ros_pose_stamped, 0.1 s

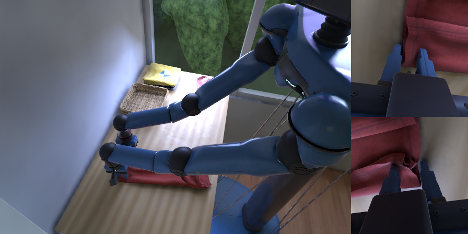R 624 -65 15, -8 7 -99, 99 -7 -8, 35. L 636 57 15, -8 -7 -99, -100 3 8, 27. Base. Camera 369 559 1036, 4 -66 -75, -100 -9 3
right_pose: {position: {x: 0.6236, y: -0.0651, z: 0.0151}, orientation: {x: -0.730, y: -0.681, z: 0.003, w: 0.053}}
right_gripper: {position: 0.0346}
left_pose: {position: {x: 0.6356, y: 0.0567, z: 0.0150}, orientation: {x: 0.696, y: -0.716, z: -0.004, w: 0.053}}
left_gripper: {position: 0.0274}
base: {forward: 0.0000, left: 0.0000, turn_left: 0.000}

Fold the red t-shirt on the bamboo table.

right_pose: {position: {x: 0.6200, y: -0.0646, z: 0.0117}, orientation: {x: -0.730, y: -0.681, z: 0.005, w: 0.053}}
right_gripper: {position: 0.0298}
left_pose: {position: {x: 0.6334, y: 0.0570, z: 0.0122}, orientation: {x: 0.696, y: -0.716, z: -0.004, w: 0.053}}
left_gripper: {position: 0.0190}
base: {forward: -0.0001, left: 0.0000, turn_left: 0.000}
